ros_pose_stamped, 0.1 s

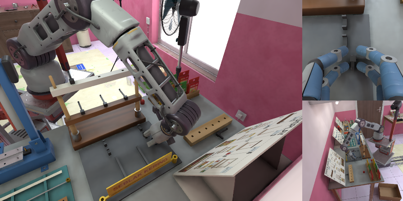R 828 -60 34, -40 29 -87, 64 77 -4, 14, tips 18 -15 147, 18 15 146, -18 15 146, -18 -15 147. Base. Camera 946 -460 572, -24 73 -64, 95 32 1
pose: {position: {x: 0.8280, y: -0.0597, z: 0.0339}, orientation: {x: -0.334, y: -0.907, z: -0.068, w: 0.247}}
gripper: {position: 0.0138}
thumb: {thumb_x: 0.0182, thumb_y: -0.0152, thumb_z: 0.1468}
index: {index_x: 0.0184, index_y: 0.0146, index_z: 0.1464}
middle: {middle_x: -0.0184, middle_y: 0.0155, middle_z: 0.1463}
ring: {ring_x: -0.0184, ring_y: -0.0154, ring_z: 0.1466}
base: {forward: 0.0000, left: 0.0000, turn_left: 0.000}

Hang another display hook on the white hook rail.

pose: {position: {x: 0.8293, y: -0.0591, z: 0.0428}, orientation: {x: -0.350, y: -0.904, z: -0.055, w: 0.239}}
thumb: {thumb_x: 0.0182, thumb_y: -0.0142, thumb_z: 0.1468}
index: {index_x: 0.0184, index_y: 0.0154, index_z: 0.1466}
middle: {middle_x: -0.0184, middle_y: 0.0144, middle_z: 0.1463}
ring: {ring_x: -0.0184, ring_y: -0.0144, ring_z: 0.1466}
